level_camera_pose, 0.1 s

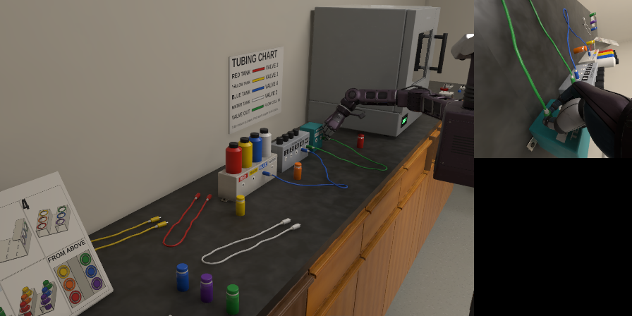R 395 596 1862, -34 86 39, -52 18 -84, 2, tips 13 29 104, 13 51 106, 5 38 54, -8 36 48, -18 35 43. Base. Camera 653, 0 35 94, 100 -1 0
R599649715466586539448518416002t500500500i500500500m500500500r500500500l500500500 B500500500

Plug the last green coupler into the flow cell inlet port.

R598649716466585539448518416000t500507498i501492498m500500501r500500501l500499501
